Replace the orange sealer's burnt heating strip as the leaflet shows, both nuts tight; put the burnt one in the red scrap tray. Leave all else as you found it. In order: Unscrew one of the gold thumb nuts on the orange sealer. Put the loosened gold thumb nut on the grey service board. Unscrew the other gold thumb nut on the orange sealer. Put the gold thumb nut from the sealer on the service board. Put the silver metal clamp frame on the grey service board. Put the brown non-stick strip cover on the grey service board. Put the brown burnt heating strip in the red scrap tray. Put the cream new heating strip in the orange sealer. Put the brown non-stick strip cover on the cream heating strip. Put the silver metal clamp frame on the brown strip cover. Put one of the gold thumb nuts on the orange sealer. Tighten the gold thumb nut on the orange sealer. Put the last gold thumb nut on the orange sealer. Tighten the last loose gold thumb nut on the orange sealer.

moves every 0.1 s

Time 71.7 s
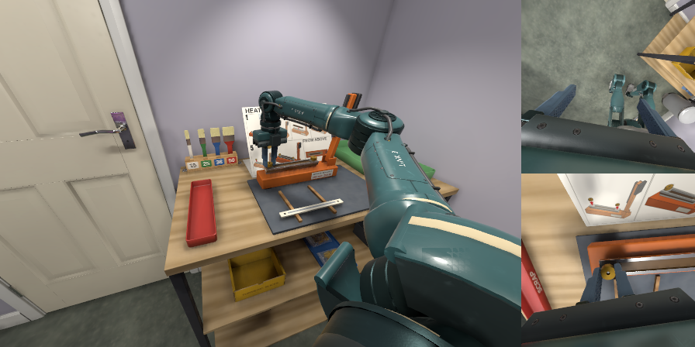C530 R506573394500600500589500545023e560528342 L402543232500600499574501567110e403498158 E458529

hold
R501499499500500500510
R501499499500500500508
R500500500
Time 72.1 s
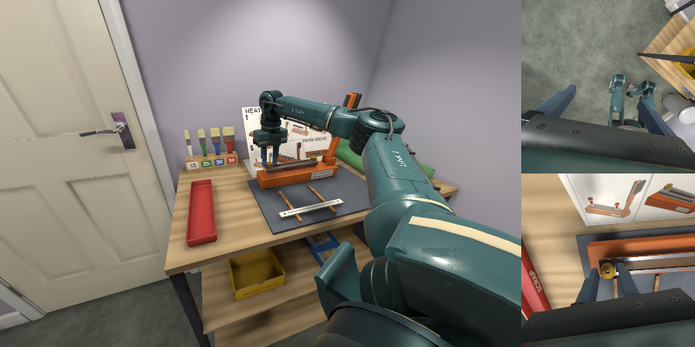C530 R506572394500600500589500546033e561528342 L402543232500600499574500567110e402498158 E458529

hold
R500500500500513500500
R500500500500536500500
R500500500500551500500
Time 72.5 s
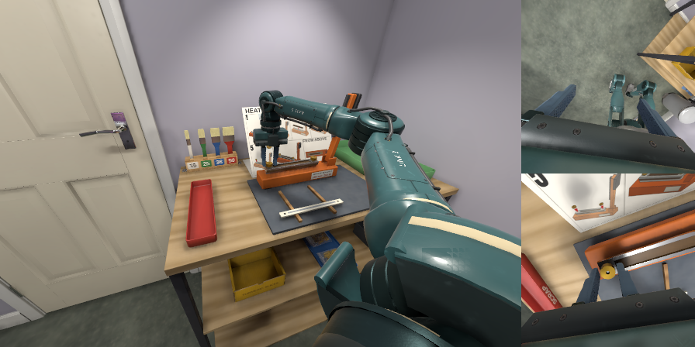C530 R506572394500600500599500512031e561528342 L402543232500600499574500567110e402498158 E458529

R500500500500555500500
R500500500500556500500e500496499
R500500500500558500500
R500500500500557500500
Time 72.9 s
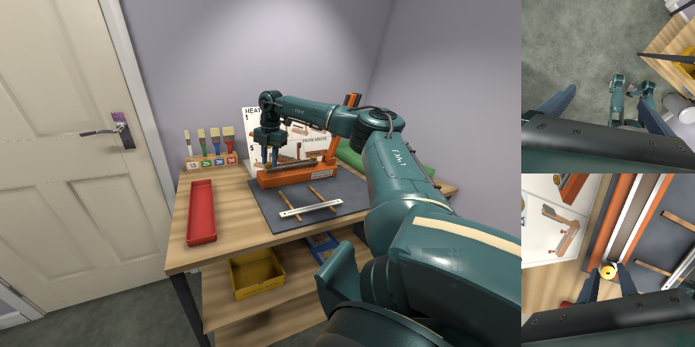C530 R506572394500600500575500433031e560527342 L402543232500600499574500567110e403498158 E458529

R500500500500557500500
R500500500500558500500
R500500500500558501500e501496499
R500500500500557501500
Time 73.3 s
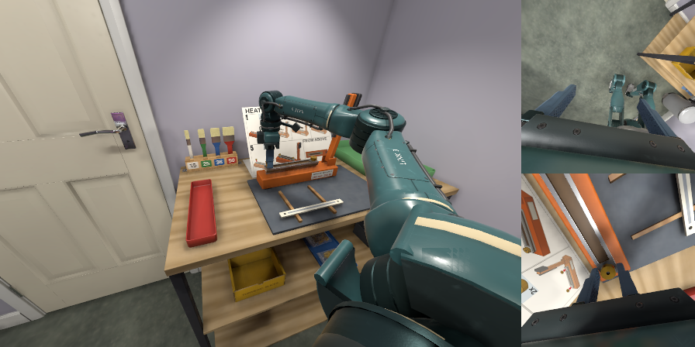C530 R506572394500600500498500400031e561527342 L402543232500600499574500567110e403498158 E458529

R500500500500557500500
R500500500500557500500
R500500500500557500500
R500500500500557500500e499495499
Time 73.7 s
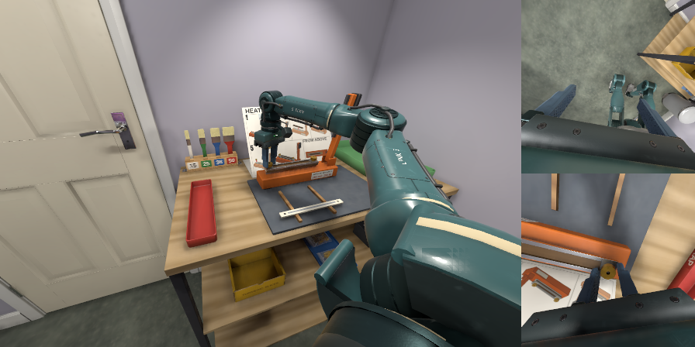C530 R506573394500600500424500435031e561526342 L402544232500600499574500567110e402498158 E458529

R500500500500558500500
R500500500500558500500
R500500500500557500500
R500500500499558500500
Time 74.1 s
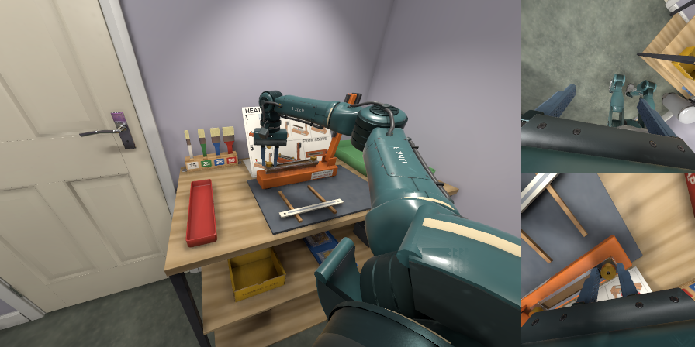C530 R506572394500600500401500516031e560525342 L402543232500600499574500567110e402498158 E458529

R500500500500558500500e499495499
R500500500500557500500
R499500499500558500500
R500500500500544500487
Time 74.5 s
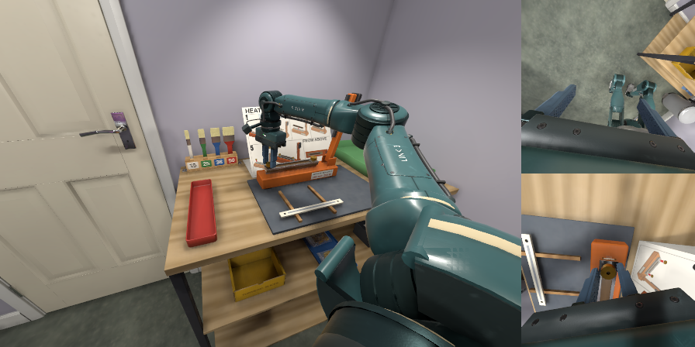C530 R506572394500600500445500584031e560523341 L402543232500600499574500567110e403498158 E458529

R500500500500521500500
hold
hold
hold
